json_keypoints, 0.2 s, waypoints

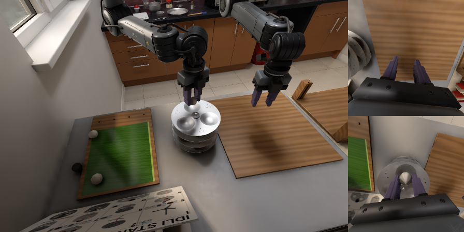R 312 -10 173, 0 0 -100, -32 95 0, 32. L 369 238 151, 0 1 -100, 24 97 0, 42. Base. Camera 755 -148 587, -67 10 -74, 20 98 -5
{"right": {"points": [312.6, -9.5, 293.2, 320.5, -34.7, 173.2, 303.7, 14.8, 173.1]}, "left": {"points": [369.6, 237.2, 271.0, 376.9, 267.9, 151.2, 362.1, 207.7, 150.9]}, "base": [0.0, 0.0, 0.000]}

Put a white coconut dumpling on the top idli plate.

{"right": {"points": [312.6, -9.6, 291.2, 320.3, -34.2, 171.2, 303.9, 14.3, 171.1]}, "left": {"points": [369.7, 237.2, 270.9, 376.9, 267.8, 151.0, 362.1, 207.6, 150.8]}, "base": [0.2, -0.1, 0.000]}
